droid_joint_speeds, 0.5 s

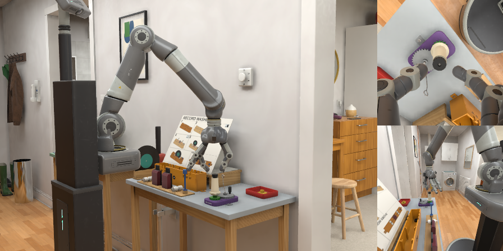R joints 25 16 -15 122 -7 49 168, 401 -276 161, 0 0 -100, -70 71 -1, 40, tips 0 -33 176, 30 106 170, 0 31 178, -30 107 171. Torso joints 756. Camera -769 -1558 501, 62 78 -9, 78 -63 -1

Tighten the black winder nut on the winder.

[-0.09, -0.43, -0.06, 0.16, -0.25, 0.29, 0.05, 0.64, 0.000, 0.000, 0.000, 0.000, 0.018, -0.013, 0.000, 0.000, 0.000, 0.000, 0.011, -0.009, 0.000]
